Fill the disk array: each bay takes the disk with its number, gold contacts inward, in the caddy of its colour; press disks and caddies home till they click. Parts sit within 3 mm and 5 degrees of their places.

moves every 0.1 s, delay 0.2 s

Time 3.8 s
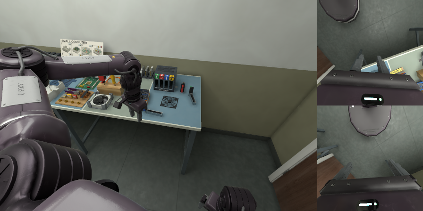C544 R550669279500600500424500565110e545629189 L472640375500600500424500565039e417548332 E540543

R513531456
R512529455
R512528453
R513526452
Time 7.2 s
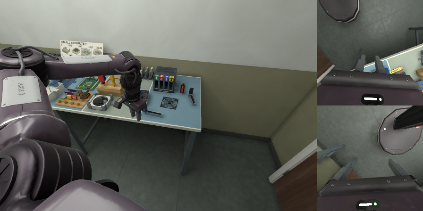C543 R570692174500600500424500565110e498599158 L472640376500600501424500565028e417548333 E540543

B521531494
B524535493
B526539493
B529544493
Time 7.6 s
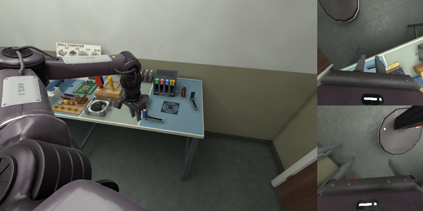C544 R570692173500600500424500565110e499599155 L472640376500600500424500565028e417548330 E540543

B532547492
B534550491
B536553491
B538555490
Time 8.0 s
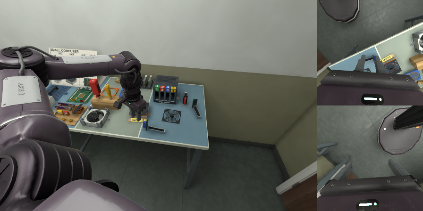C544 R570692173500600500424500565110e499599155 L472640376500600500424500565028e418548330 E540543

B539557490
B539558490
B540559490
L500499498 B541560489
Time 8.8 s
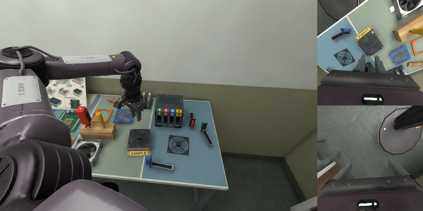C544 R570692173500600500424500565110e498599157 L472640375500600500424500565028e417548332 E540543

B536554490
B535551491
B533548492
B531545492
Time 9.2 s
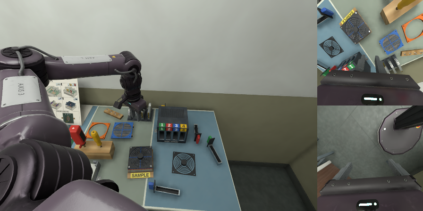C544 R570692173500600500424500565110e499599154 L472640375500600500424500565028e418548328 E540543

B528542493
B525537494
B522533494
B519528495
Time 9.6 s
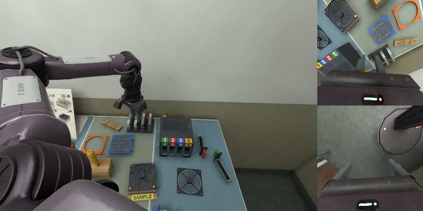C544 R570692172500600500424500565110e499599154 L472640375500600500424500565028e417548329 E540543

B516523496
B512518497
B508513497
B505508498
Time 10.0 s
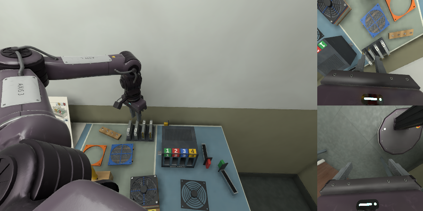C544 R570692172500600500424500565110e499599155 L472640375500600500424500565028e417548330 E540543

hold
hold
hold
hold
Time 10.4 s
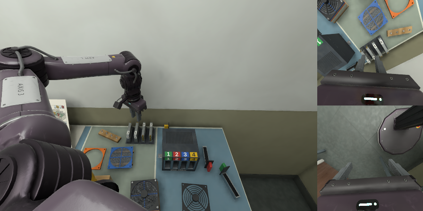C544 R570692172500600500424500565110e499599157 L472640375500600500424500565028e417548332 E540543

hold
hold
R500503499e500503500 L500503499e500503500
R500511498e500511500 L500509498e500511500
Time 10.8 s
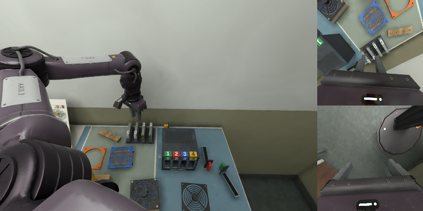C544 R570692173500600500424500565110e498599158 L472640375500600500424500565028e417548333 E540543

R500519498e500519500 L500516498e500518500
R500523499e500522500 L500521498e500522500
R500522499e500522500 L501521499e500522500
R500518499e500519500 L500517499e500520500
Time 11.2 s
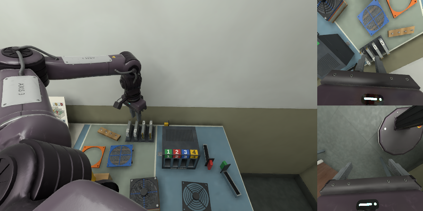C544 R570692173500600500424500565110e498599157 L472640375500600500424500565028e417548332 E540543

R500510499e500511500 L500508499e500512500
L500502498
hold
hold
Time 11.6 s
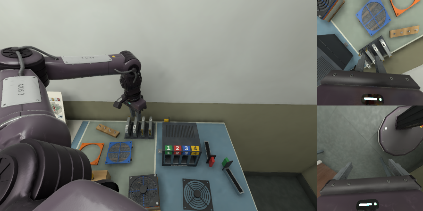C544 R570692173500600500424500565110e498599157 L472640375500600500424500565028e417548332 E540543

hold
hold
E493510
E478532
E461555
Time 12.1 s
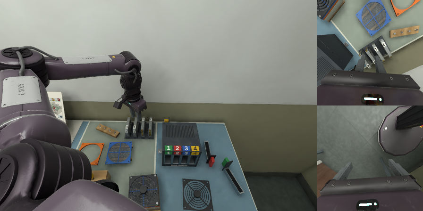C544 R570692173500600500424500565110e498599157 L472640375500600500424500565028e417548332 E540543

E455564
E464551
hold
hold
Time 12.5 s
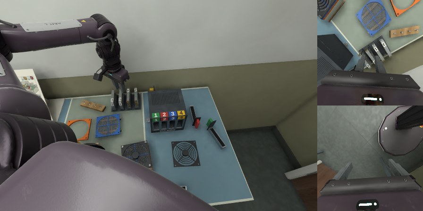C556 R578688187500600500415500553110e510595161 L450636372500600500415500552028e402544321 E531556

hold
hold
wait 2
L496507505500491500500
L492517511500480500500
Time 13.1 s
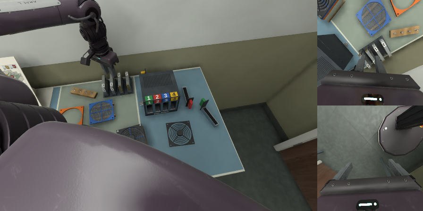C560 R580687192500600500412500548110e513594163 L443635371500600500412500548028e398543317 E529560

L489524515500469500500
L487526517500461500500
L488524516500466500500
L490519513501476500500e507512507
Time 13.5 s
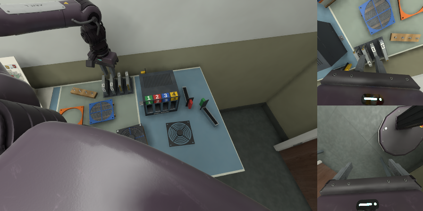C560 R580687193500600500412500548110e513594163 L440642375500600500402500522028e401544320 E529560

L495510506501487500500
hold
hold
hold
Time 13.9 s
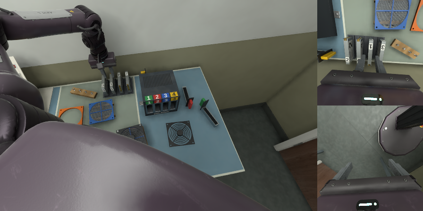C560 R580687192500600500412500548110e513593162 L436651381500600500401500483028e404548323 E529560

L500508500
L500518500500499500500
L500524499
L501526499
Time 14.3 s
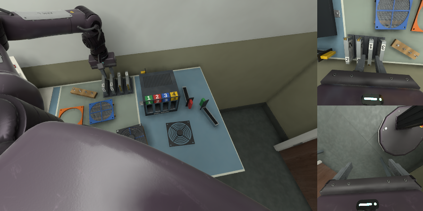C560 R580687192500600500412500548110e513594163 L436652381500600500401500483028e404548324 E529560

L501524498
L500518498
L500509499
L500502499
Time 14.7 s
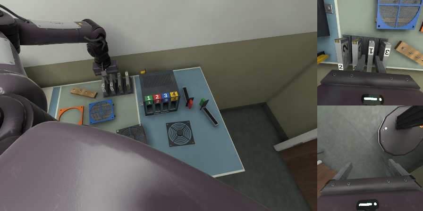C560 R580687192500600500412500548110e513594162 L436663381500600500402500482028e408552326 E529560

hold
L501499499500500500472
L501499499
hold
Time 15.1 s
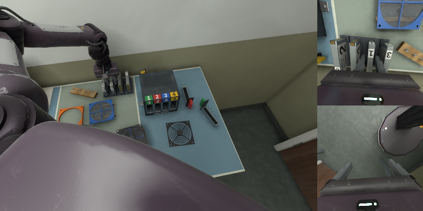C560 R580687192500600500412500548110e513593162 L436666381500600500402500482028e408553326 E529560

hold
hold
hold
hold
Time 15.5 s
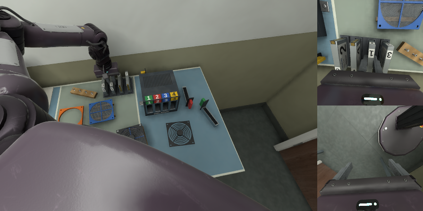C560 R580687192500600500412500548110e513594162 L436666381500600500402500482014e409553327 E529560

hold
L500486499
L501473498
L506460497
L513452494
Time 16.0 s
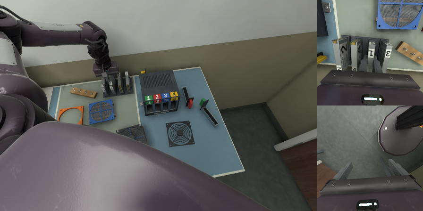C560 R580687192500600500412500548110e513593162 L436664381500600500402500482014e408553326 E529560

L523451490e495485495
R501500499 L533456487500501500500
L540463484500502501500
L544469482500505500500
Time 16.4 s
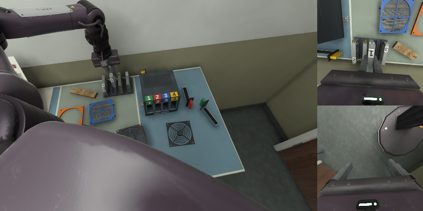C560 R581687192500600500412500548110e513594162 L443643378500600500402500482014e403548323 E529560

L547475482500514500500
L547479481500523500500e520489513
L548483481500529500500e524484514
L547486481500532500500e528480514
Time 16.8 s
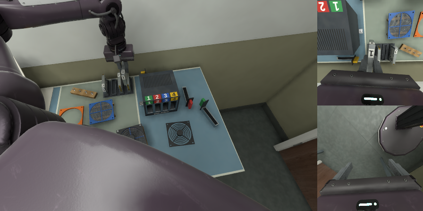C560 R580687192500600500412500548110e513594162 L460632372500600500400500493014e407544325 E529560

L546488481500535500500
L545489482500537500500
L543491482500538500500
L543492482500538500500
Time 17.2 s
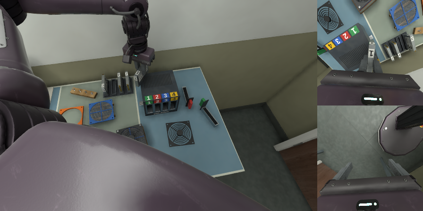C560 R580687192500600500412500548110e513594162 L483626363500600501412499547014e418536331 E529560

L542493482500538500500e534488508
L542495482500539500500e535487506
L542496482500540500500e537490505
L542496482500540500500e538493504
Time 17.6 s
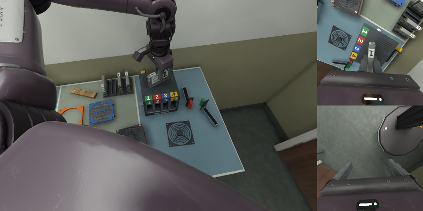C560 R580687192500600500412500548110e513593162 L499623357499600501446499584014e432532335 E529560

L541499481499539500500e540492501
L541502481500539500500
L541505481500539499500
L541508479500538499500
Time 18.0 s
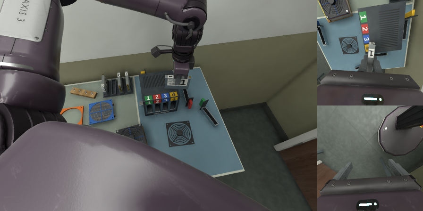C560 R580687192500600500412500548110e513593162 L520623348499600500512500599014e449528337 E529560

L538516478500536500500
L536523478500534500500
L533530478500532499500
L529533479500528499500
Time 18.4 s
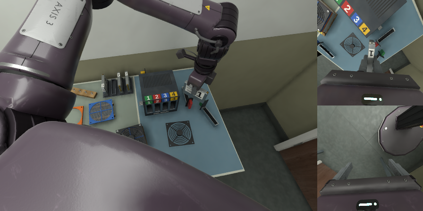C560 R580687192500600500412500548110e512593163 L537629339499600500564501577014e467528335 E529560

L523529482501520499500
L517522486501512500500
L509511492500505500500
hold
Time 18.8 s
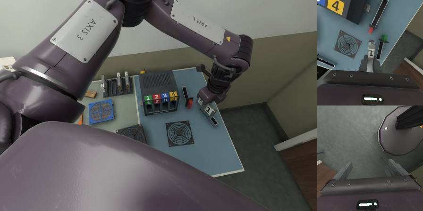C560 R580687192500600500412500548110e512593163 L549642330500600500587500549014e483535331 E529560

L497498500500500499500
L497498500
hold
hold
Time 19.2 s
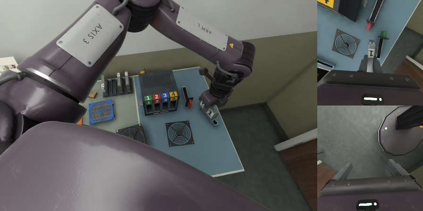C560 R580687192500600500412500548110e512593163 L551644329500600500589500546014e486537330 E529560

hold
L498499500
hold
L498500500
hold
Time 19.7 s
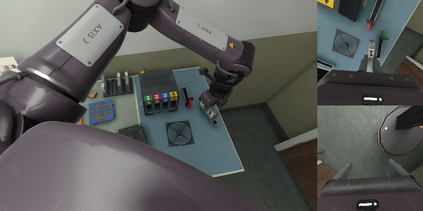C560 R580687192500600500412500548110e512593163 L551644329500600500589500546014e486537330 E529560

hold
hold
L509499501
L520503503
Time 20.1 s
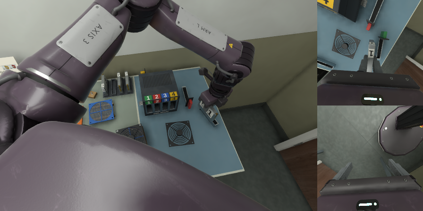C560 R580687192500600500412500548110e512593163 L551644330500600500589500546014e486538330 E529560

L524517509
L522529514
L514531510
L504527504
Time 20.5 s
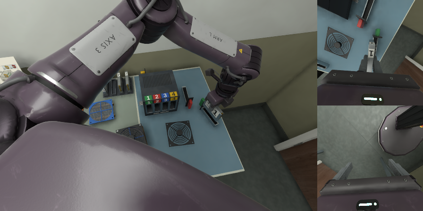C560 R580687192500600500412500548110e512593163 L558648332500600500589500547014e493542327 E529560

L498522501e503521497
L498518500e502519497
L499517499500501500500e503519495
L499518499e503521495
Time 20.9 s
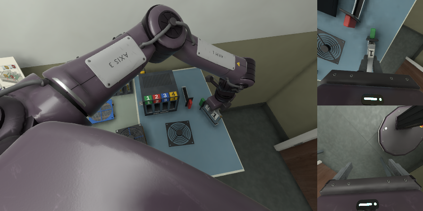C560 R580687192500600500412500548110e512593163 L562661334500600500589500546014e498552323 E529560

L499516499
L498515500
L498516500
hold
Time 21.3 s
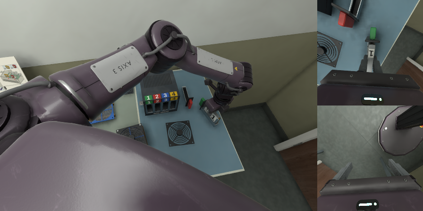C560 R580687193500600500412500548110e513594164 L563666335500600500589500546014e500559323 E529560

hold
L498517499500500500513
hold
hold
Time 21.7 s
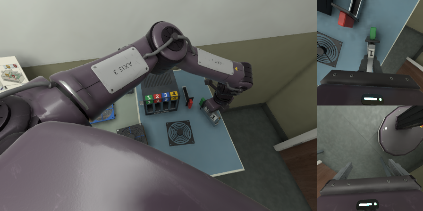C560 R581687193500600500412500548110e513594164 L563666336500600500589500546014e500560323 E529560

hold
hold
hold
L498493499
L498476499
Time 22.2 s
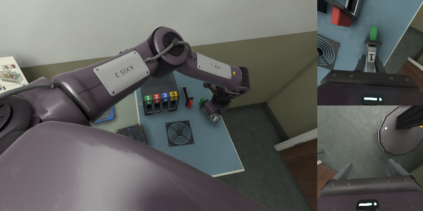C560 R580687192500600500412500548110e512594162 L562671334499600500589501546027e499562320 E529560

L498460499500502500500
L499464500500512500500
L499477500500523500500
L499487500500534500500
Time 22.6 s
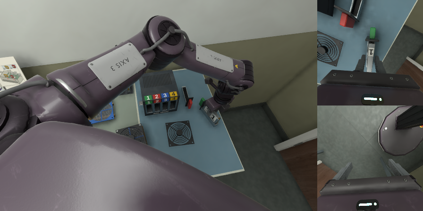C560 R580687192500600500412500548110e512593163 L562661335500600501589500545027e498556324 E529560

L499493500500541500500
L498496499500544500500e503490496
L498496499500545500500e501496498
L499496499500545500500e499503500
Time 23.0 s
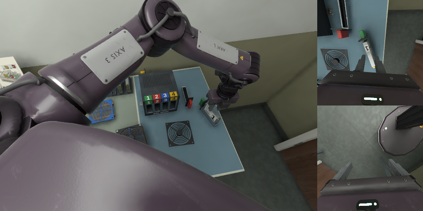C560 R580687192500600500412500548110e512593163 L562655335500600501600500507027e497548324 E529560

L499497500500545500500
L498498500500545500500e501497499
L499497499500545500500e500499501
L499496499500545500500
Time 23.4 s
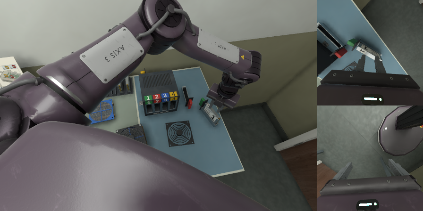C560 R580687192500600500412500548110e512593163 L562653335500600500576500436027e497546324 E529560

L499496500500545500500e501499499
L498497499500545500500e499504500
L498498500500545500500
L498497500500545500500e501496499
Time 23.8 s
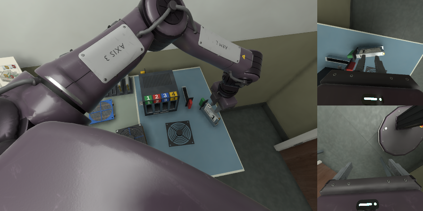C560 R580687192500600500412500548110e512593163 L562652335500600500518500402027e497545324 E529560

L499496499500545500500e500499500
L498496499500545500500e500498500
L499495500500544500500e500498500
L498497500500536500500
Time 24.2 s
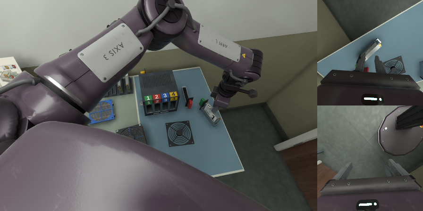C560 R580687192500600500412500548110e512593163 L562651334500600500452500412027e497544324 E529560

L498499500500527500500
L499499500500515500500
L499500499
hold
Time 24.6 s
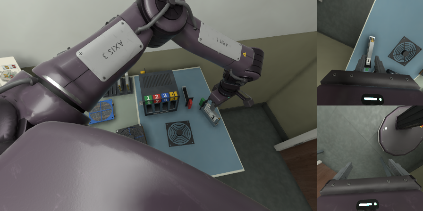C560 R580687192500600500412500548110e512593163 L562650335500600500413500450027e497542324 E529560

hold
hold
hold
L499508500e501510501
L500517500e502522501
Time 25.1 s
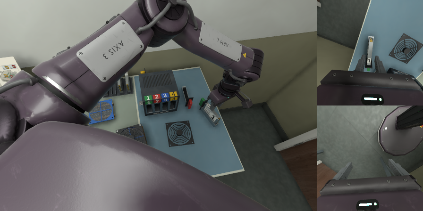C560 R580687192500600500412500548110e512593163 L562650334500600500411500454027e498542323 E529560

L499525499e504524498
L499527499
L499524499
L499519499
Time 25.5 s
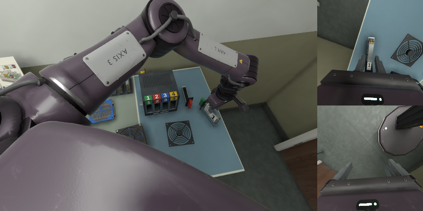C560 R580687192500600500412500548110e512594163 L562659334500600500411500454027e498549323 E529560

L498511500
hold
hold
L499499499500500500472
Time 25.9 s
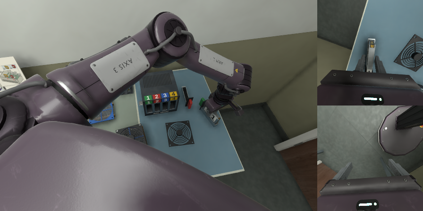C560 R580687192500600500412500548110e512593163 L562666335500600500411500454027e500555321 E529560

hold
hold
hold
hold
hold
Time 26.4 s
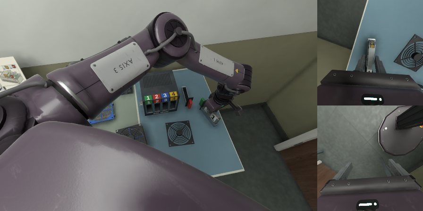C560 R580687192500600500412500548110e512593163 L562666335500600500411500454027e500555321 E529560

hold
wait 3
L498486500e496495504
L497472499
L492457499500498500500
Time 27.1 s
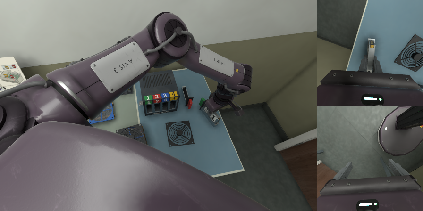C560 R580687192500600500412500548110e512593163 L562666334500600500411500454014e500555321 E529560

L486449496500494500500
L478451494500482500500
L471460492500469500500
L466471491499461500500
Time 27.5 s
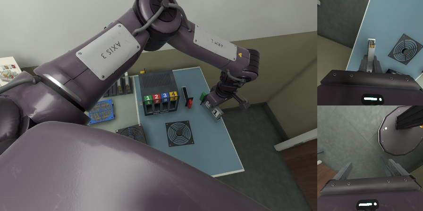C560 R580687192500600500412500548110e512593163 L560652334500600500412500452014e493544326 E529560

L464480490499458500500
L464488490500457500500
L464493490500456500500e469495509
L465496490500456500500e470493507
